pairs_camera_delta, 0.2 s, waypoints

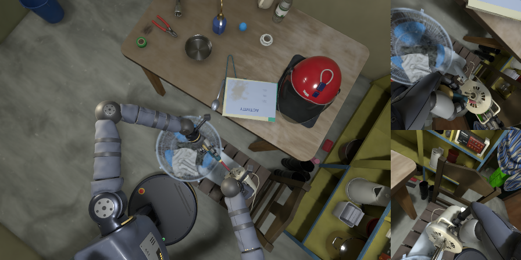R 220 247 985, -1 -12 99, 76 64 9, 0, tips 16 44 123, 22 52 126, 5 47 122, -12 44 120, -27 49 109. L 92 120 1017, 62 78 6, -1 9 -100, 13, tips 24 -30 123, 25 -60 125, 5 -56 122, -10 -43 56, -22 -41 51. Camera 1897, -1 -13 -99

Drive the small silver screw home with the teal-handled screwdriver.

R: position x=-3 y=-4 z=+5 rotation rx=+0.0 ry=-0.3 rz=-0.1 thumb thumb_x=+2 thumb_y=+32 thumb_z=-18 index index_x=-4 index_y=-28 index_z=-15 middle middle_x=+0 middle_y=-4 middle_z=-3 ring ring_x=+1 ring_y=-3 ring_z=-2 little little_x=+1 little_y=-3 little_z=-1 | L: position x=+5 y=+7 z=+0 rotation rx=-7.5 ry=-8.6 rz=-0.4 grip=-13 thumb thumb_x=-1 thumb_y=-29 thumb_z=-12 index index_x=-4 index_y=+17 index_z=-7 middle middle_x=+0 middle_y=+10 middle_z=-6 ring ring_x=+0 ring_y=+0 ring_z=+0 little little_x=+1 little_y=+0 little_z=+0
